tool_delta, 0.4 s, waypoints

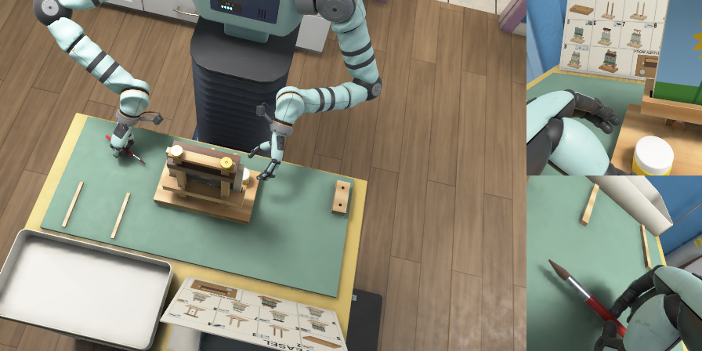R -301 1291 634, 0 100 0, -59 0 -80, 0, tips 14 30 90, 16 47 91, 6 37 55. L 88 1210 562, -64 72 -27, -40 -1 92, 59, tips 13 -4 105, 20 -75 106, 6 -75 106. Base. Camera 1312, 8 91 40, 100 -9 0

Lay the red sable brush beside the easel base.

R500501488t501502499i501497499m500500500 L500500500500500500501t500501500i500500500m500500500 B500500500
